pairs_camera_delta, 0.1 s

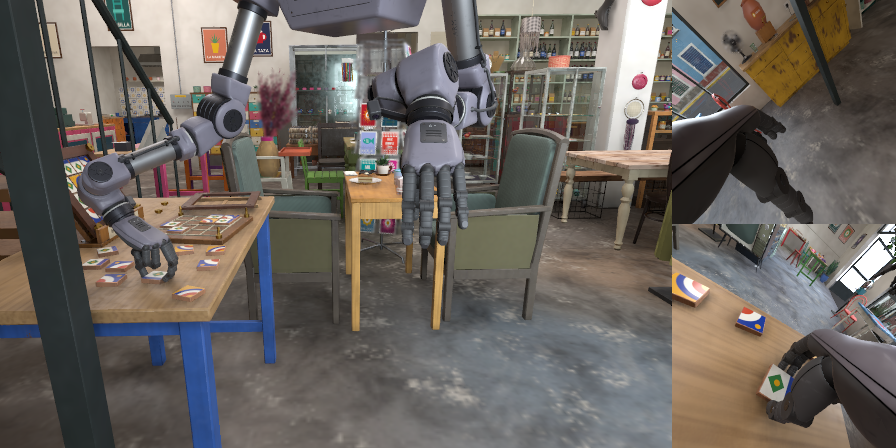R -408 112 972, 1 96 27, 98 5 -20, 44, tips 15 18 124, 23 77 125, 5 77 125, -11 40 64, -27 38 58. L 107 -1 582, 1 96 27, 15 -27 95, 96, tips 15 12 123, 26 -105 124, 5 -106 125, -16 -106 122, -40 -102 103. Base. Camera 1162, -1 -96 -27

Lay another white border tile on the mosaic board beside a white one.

R: position x=-1 y=-8 z=+9 grip=-15 thumb thumb_x=+1 thumb_y=+13 thumb_z=-2 index index_x=-1 index_y=-7 index_z=-1 middle middle_x=+0 middle_y=-7 middle_z=-2 ring ring_x=+0 ring_y=+0 ring_z=-3 little little_x=+0 little_y=+0 little_z=-1 | L: position x=+0 y=+0 z=+0 index index_x=+0 index_y=+0 index_z=+0 middle middle_x=+0 middle_y=+0 middle_z=+0 | base forward=+0 left=+0 turn_left=+0.0
